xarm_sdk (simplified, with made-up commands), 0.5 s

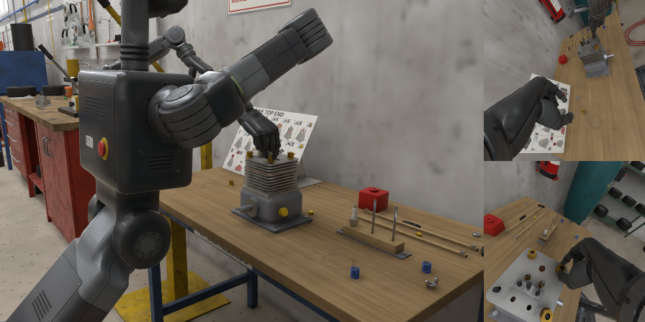R 377 -51 971, 26 1 -97, 6 -100 1, 4, tips 14 33 123, 16 60 125, 6 45 63, -10 42 56, -22 41 51. L 411 365 1112, 0 0 -100, -50 87 0, 14, tips 16 -27 124, 15 -68 125, 6 -44 74, -10 -41 66, -22 -39 60. Base. Camera -352 -892 1233, 58 78 -24, 80 -60 -1
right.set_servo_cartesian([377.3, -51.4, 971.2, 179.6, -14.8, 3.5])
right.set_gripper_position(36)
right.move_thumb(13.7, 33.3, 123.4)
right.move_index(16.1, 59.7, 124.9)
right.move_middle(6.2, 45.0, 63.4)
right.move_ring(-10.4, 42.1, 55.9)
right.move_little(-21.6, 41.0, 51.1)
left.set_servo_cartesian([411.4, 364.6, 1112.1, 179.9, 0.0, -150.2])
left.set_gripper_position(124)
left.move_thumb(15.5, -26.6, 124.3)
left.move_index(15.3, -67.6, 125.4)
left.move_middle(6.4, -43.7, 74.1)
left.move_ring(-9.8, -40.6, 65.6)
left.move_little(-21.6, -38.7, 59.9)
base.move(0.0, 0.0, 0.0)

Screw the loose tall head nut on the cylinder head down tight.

right.set_servo_cartesian([379.6, -49.0, 970.1, 179.9, -14.4, -46.6])
right.set_gripper_position(0)
right.move_thumb(17.9, 48.0, 118.5)
right.move_index(18.3, 45.1, 119.7)
right.move_middle(6.1, 45.1, 63.4)
right.move_ring(-10.1, 42.0, 56.2)
right.move_little(-21.2, 41.0, 51.1)
left.set_servo_cartesian([411.7, 364.5, 1112.1, 180.0, -0.1, -150.2])
left.set_gripper_position(121)
left.move_thumb(15.5, -26.3, 124.5)
left.move_index(15.2, -67.6, 124.9)
left.move_middle(6.4, -43.2, 73.5)
left.move_ring(-9.8, -40.6, 65.4)
left.move_little(-21.5, -38.6, 59.9)
base.move(0.0, 0.1, 0.0)
